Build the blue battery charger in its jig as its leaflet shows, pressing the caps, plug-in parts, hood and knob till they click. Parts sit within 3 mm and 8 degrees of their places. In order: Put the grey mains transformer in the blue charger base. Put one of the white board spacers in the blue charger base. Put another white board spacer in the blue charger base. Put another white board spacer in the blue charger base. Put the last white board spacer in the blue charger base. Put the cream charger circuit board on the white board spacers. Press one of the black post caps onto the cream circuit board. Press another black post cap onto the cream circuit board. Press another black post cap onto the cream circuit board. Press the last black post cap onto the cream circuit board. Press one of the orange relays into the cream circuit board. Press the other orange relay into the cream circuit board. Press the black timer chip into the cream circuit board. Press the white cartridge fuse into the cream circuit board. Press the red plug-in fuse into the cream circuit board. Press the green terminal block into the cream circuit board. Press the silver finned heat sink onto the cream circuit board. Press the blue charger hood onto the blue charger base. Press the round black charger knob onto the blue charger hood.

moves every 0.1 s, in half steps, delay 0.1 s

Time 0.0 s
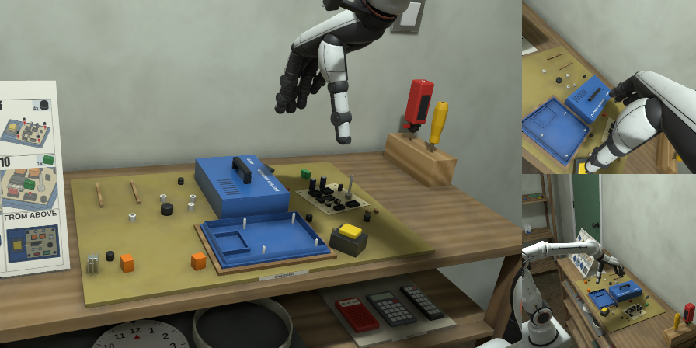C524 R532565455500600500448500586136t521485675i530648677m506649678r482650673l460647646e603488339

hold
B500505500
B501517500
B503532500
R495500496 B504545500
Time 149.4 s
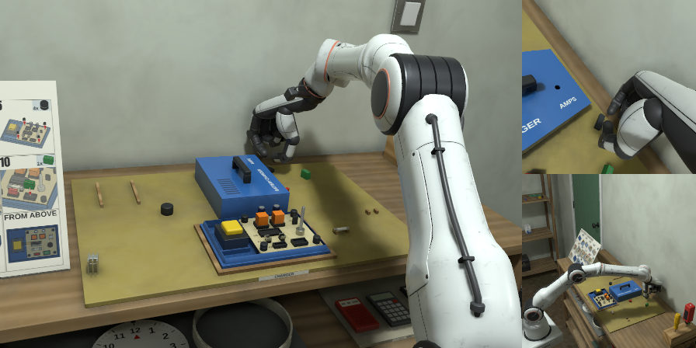C524 R522616528500600500431500573004t524548655i526585657m509562605r486557594l470555585e558540405

hold
hold
hold
R500498496
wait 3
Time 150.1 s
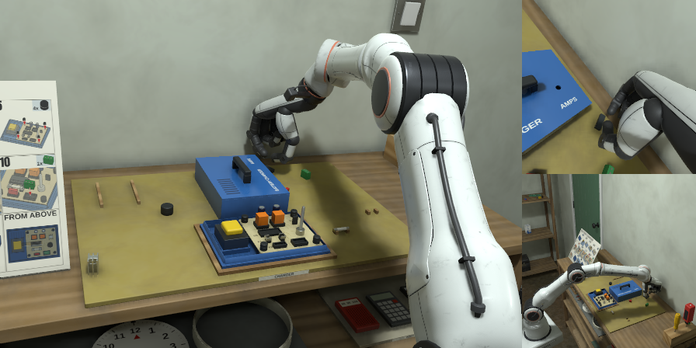C524 R522616528500600500431500573004t524548655i526585657m509562605r486557594l470555585e558539405

R499498497t500495500i499505500
R498502495500502500500t500489500i498510499
R498506495500504500500t500489501i498510500
R498506495500504500500t500493500
R500506496502504501500
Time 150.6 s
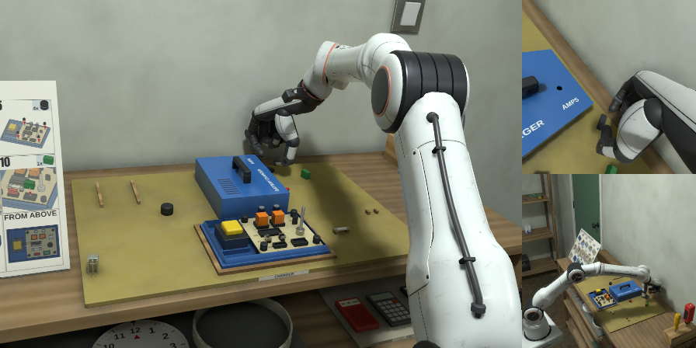C524 R521617528500600500433500574021t524537655i524596657m509562605r486557594l470555585e557539404

R500506496
R499506497500502500500
R497506497
R499506497500502500500
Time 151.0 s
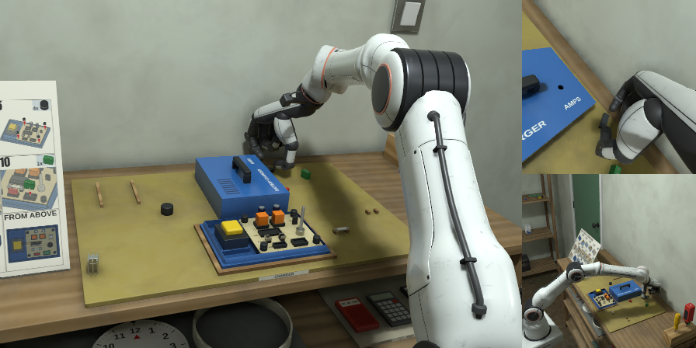C524 R521619527499600500434500575022t524536655i524596657m509562605r486557594l470555585e557538404

R501504498
R501504498
R501504498
R501504498
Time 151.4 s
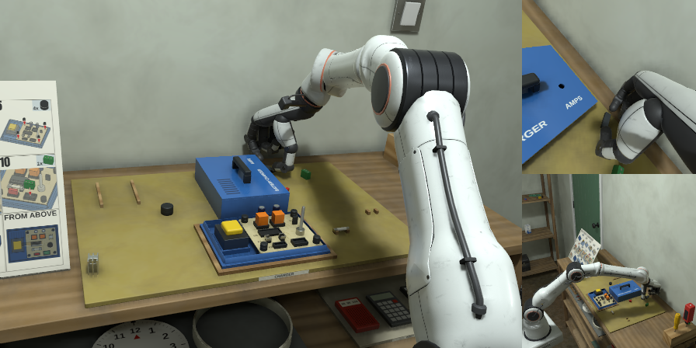C524 R521620527499600500435500576022t524536655i524596657m509562605r486557594l470555585e557538404

R499502497
R499502497
R501502498
R501502498
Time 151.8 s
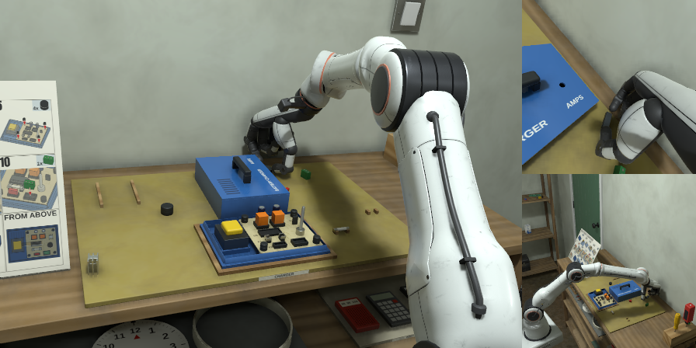C524 R521621527499600500435500576022t524536655i524596657m509562605r486557594l470555585e557538404

hold
hold
Rt500504500i500497500
Rt501507500i501494500
hold
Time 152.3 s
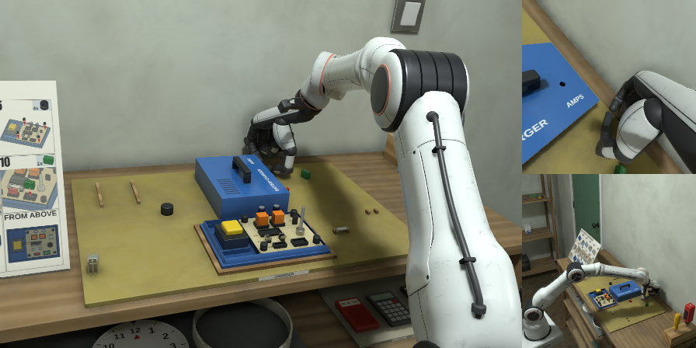C524 R521622527499600500435500576016t524540655i524593657m509562605r486557594l470555585e557538404

Rt500499500i500498500
Rt500500499i501497498m500500499l500500499
Rt500502498i501496497m500500496r500501497l500501497
Ri500497498m500499495r500500496l501500496
Rt500504499i500497499m500500495r500500496l501501496
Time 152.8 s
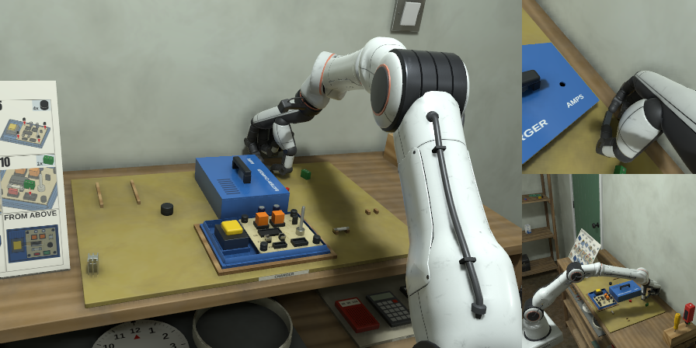C524 R521621527499600500435500576015t524540654i525591656m509561602r486557591l470556582e557538404

Ri500497500m500500496r500500496l500501497
Ri501496499m500501496r500501496l500501497
Rt501505499i501495499m500500496r500501496l500501497
Rt501506498i501494498m500500496r500501496l500501497
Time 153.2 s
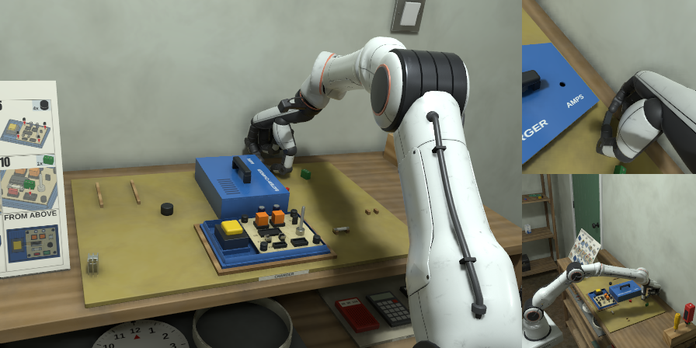C524 R521621527499600500435500576015t524540654i525591656m509562596r486558586l469557578e557538404

R501494496t501507498m500501496r500501497l500501497
R501488496i501493498m500501497r500501497l500501497
R501472498502494501500m500501497r499501497l500501497
R501458496502486501500
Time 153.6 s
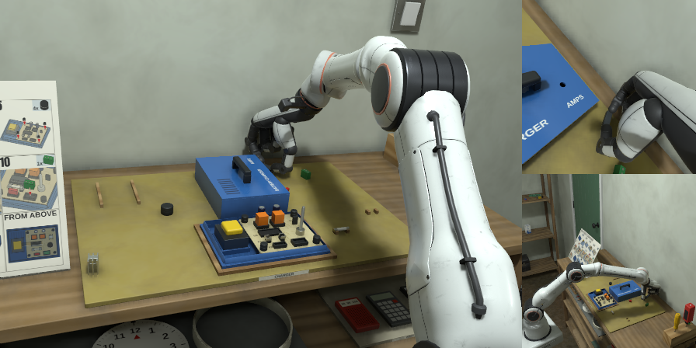C524 R521620527499600500434499575016t524540655i525591657m509563592r486559582l469559574e557538404

R505444487502474501500t501508497m500501498r499502498
R512438475499464502500
R524450454499456502500
R533472431500448504500
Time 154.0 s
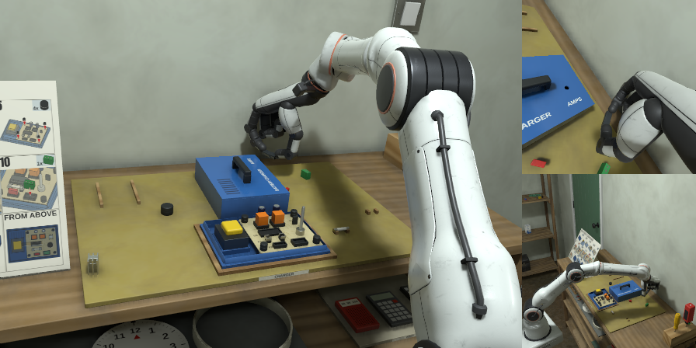C524 R524607522499600502417498555016t524540655i525591657m509564590r485561580l468559573e560537403

R537488420500446504500
R539494421499446504500
R539498421495446502500
R537500420495446502500
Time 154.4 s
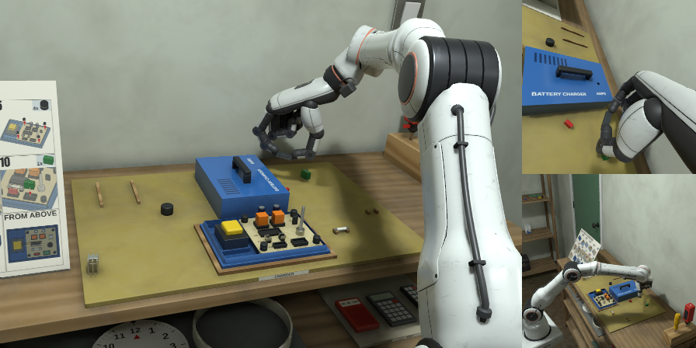C524 R531606507496600504403495523016t524540655i525591657m509564590r485561580l468559573e565533399

R532500416495446502500
R528498410493446502500
R510500401493450502500
R489500395493458502500
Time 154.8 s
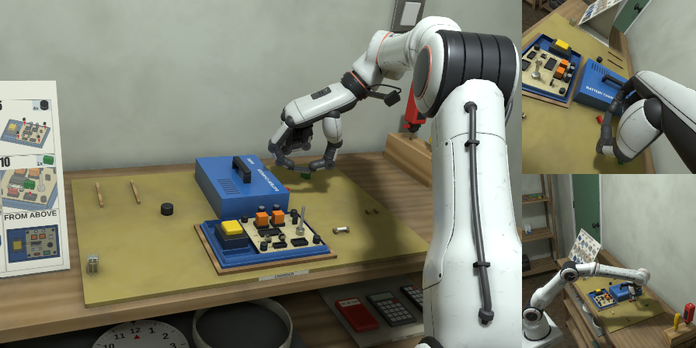C524 R537606489494600502402494483016t524540655i525591657m509564590r485561580l468559573e567529395

R469498392494474500500
R456498397
R451498398
R449500399
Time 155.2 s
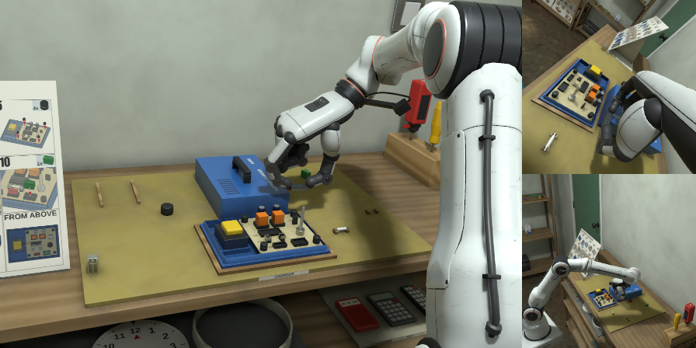C524 R528606464493600500405493468016t524540655i525591657m509564590r485561580l468559573e563518380

R454508407
R462518421496498500500
R474530445
R487534472
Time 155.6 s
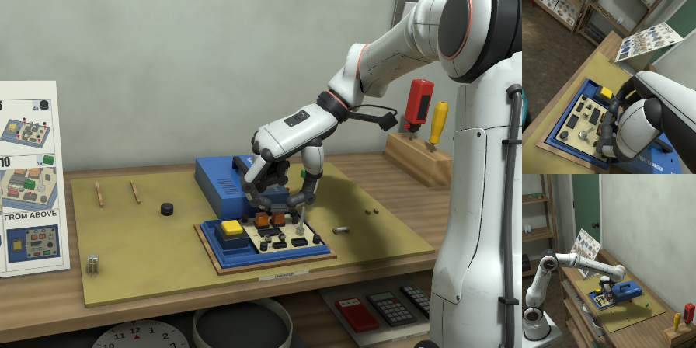C524 R520609448494600499406493468016t524540655i525591657m509564590r485561580l468559573e561513368

R497524490
hold
R501500498
hold
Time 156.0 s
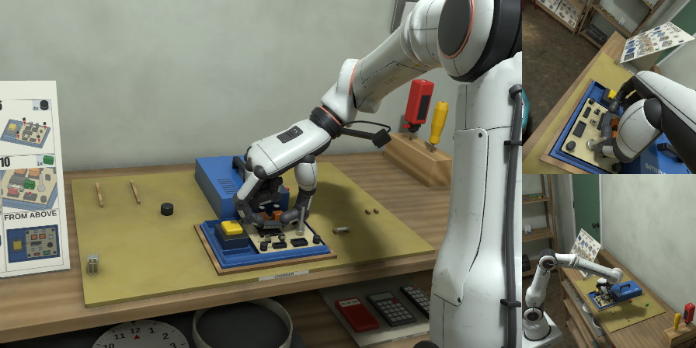C524 R519613447493600497406493468016t524540655i525591657m509564590r485561580l468559573e561513368

hold
R501500498
R501502498499502497500
R499502497
R499502497499500497500
R501502498499500497500
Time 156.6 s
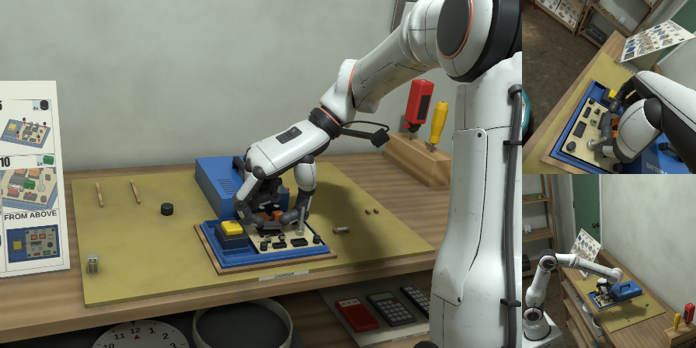C524 R519614447495600497405494468016t524540655i525591657m509564590r485561580l468559573e561513369

R500502500497502497500
R500502500
R499502497498502499500
R499502497
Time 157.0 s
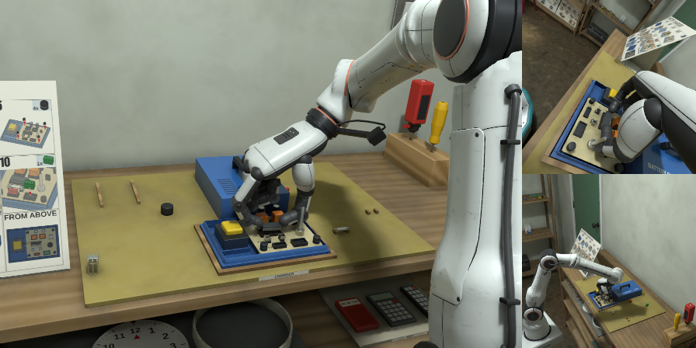C524 R519615447497600495405495469016t524540655i525591657m509564590r485561580l468559573e561514370

R501504498500500500500
R501504498
R501504498
hold
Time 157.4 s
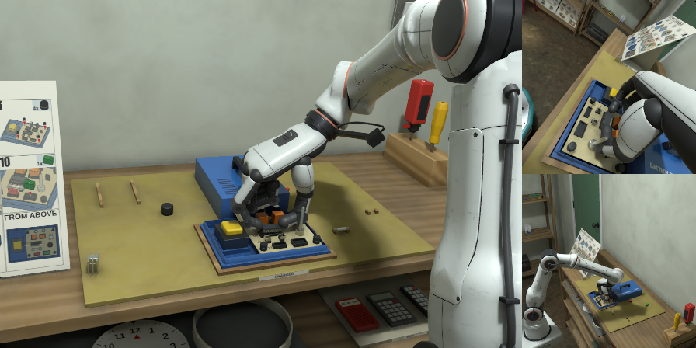C524 R519615447497600494405495469016t524540655i525591657m509564590r485561580l468559573e561514370

hold
hold
R501498498t501504499i500497499
Rt500501500i500499500
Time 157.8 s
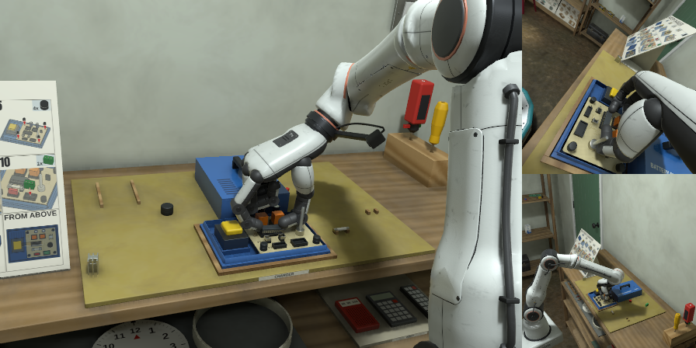C524 R519616447497600494405495469016t524540655i524591657m509564590r485561580l468559573e561514370

R501496498t500499500i500501500
R501494498t500498500i500502500
R501490498t500497500i500503500
R501486498
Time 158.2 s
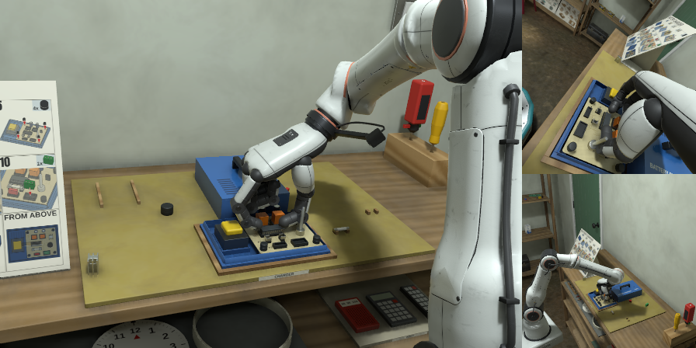C524 R519614446497600494405495469020t523537655i524593657m509564590r485561580l468559573e561514370

hold
hold
hold
hold
R501496498506496496500t501506499i500496499m500498516r501496514l502496512
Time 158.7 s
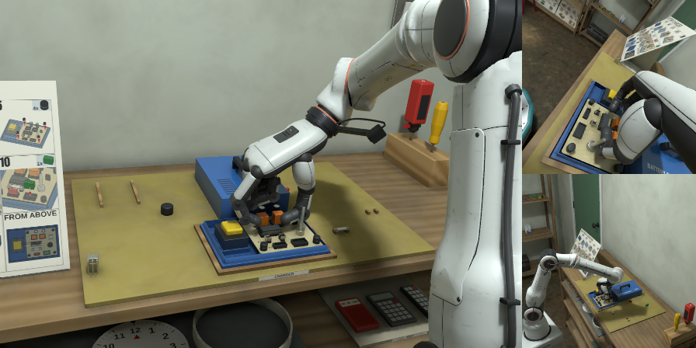C524 R519614446497600494405495469021t523537655i524594657m509564590r485561580l468559573e561514370

R499496497511492494500t501508499i500494499l501496512
R499498497510492495500
Rt501502500i501495500l500500502
R502504501500500500500i500495500
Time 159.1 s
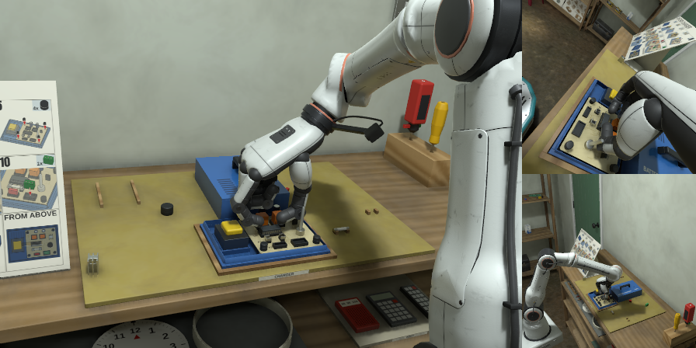C524 R519613447500600500407500465009t524544654i525588656m509562605r486557594l469555585e560513367

R501508498t500501500i500495500
R501508498t500503500i501495500
R501508498t500504500i501495500
R503510499t500504500i501495500
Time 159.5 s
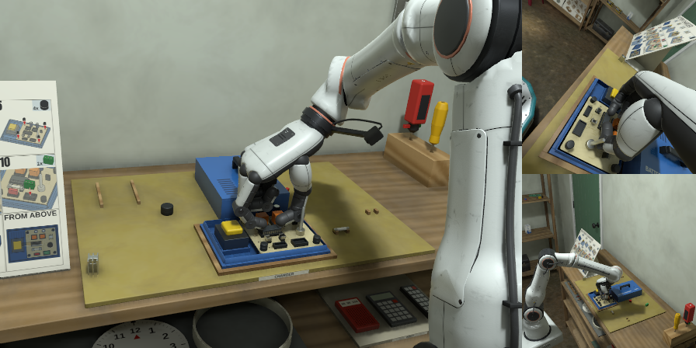C524 R519615447500600500406500465003t525547654i526581656m509562605r486557594l469555585e560513368

R503514499t500504501i500496501
R503516499t500504500i500496501
R504520500
R504524500t500503501i500497502
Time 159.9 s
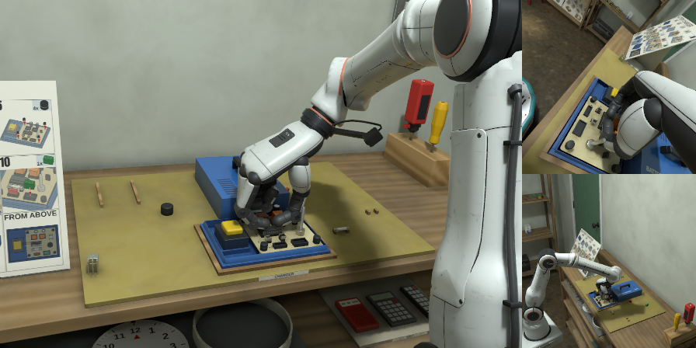C524 R519616447500600500406500465000t525551653i527577655m509562605r486557594l469555585e560513368

R504524500t500503501
R504526500t500503501
Rt500503501
hold
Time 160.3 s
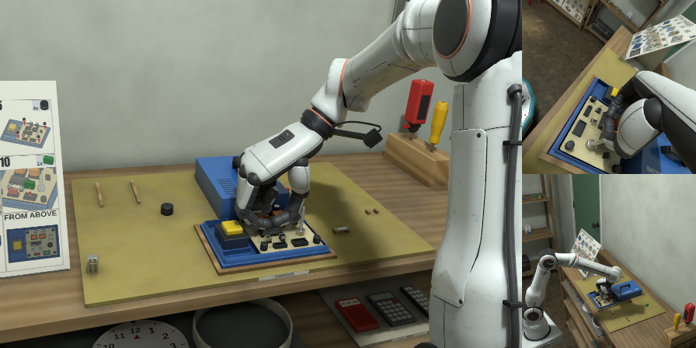C524 R519616447500600500406500465000t525554653i527574654m509562605r486557594l469555585e560513369

R505524498t500502502
R505522498t499497502i498509503
R503512499t500492502i498515503
R499500497500500500500t500490502i497516503
R499496497t500489503i497516504
R501496498t500493502i498510503
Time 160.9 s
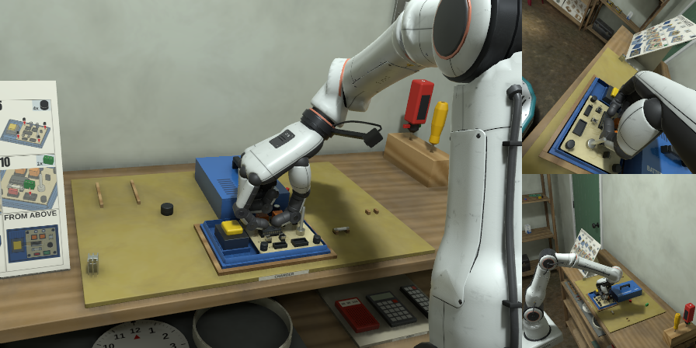C524 R519615447500600500406500465005t525548654i525586656m509562606r486557594l469555585e560513368

R501496498t500496501
R498492499t500501500i499504500
R498476499t500507498i500497498m500500498r500501498l501501499
R503458499t500508498i501495498m500499495r500500496l501501496
